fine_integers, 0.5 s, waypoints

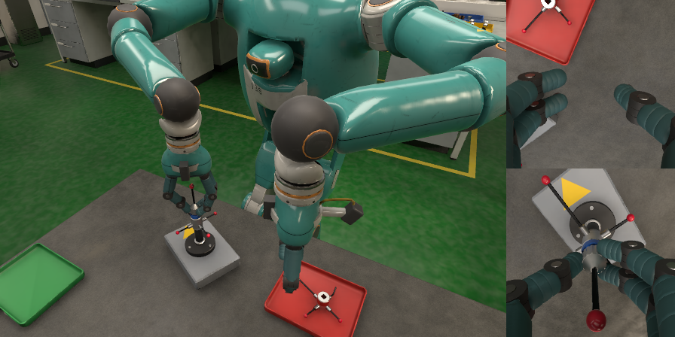R 505 55 153, 0 0 -100, -67 74 0, 9, tips 0 -13 145, 12 13 146, -12 13 146. L 550 311 203, 1 0 -100, 87 49 1, 39, tips 0 29 146, 12 -28 147, -12 -27 146. Base. Camera 831 455 613, -64 -49 -59, -60 80 -1
50516,5460,15287,-11211,29306,-17,901,0,-1308,14476,1152,1330,14579,-1151,1278,14617,54971,31148,20347,15816,27077,77,3916,0,2866,14556,1152,-2782,14668,-1151,-2736,14647,0,0,0

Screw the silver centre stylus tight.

50302,5375,15325,1325,31367,60,0,0,259,13736,1151,215,14143,-1152,38,14107,54957,31118,20343,15816,27077,82,3948,0,2849,14548,1152,-2794,14661,-1151,-2728,14639,1,-7,0
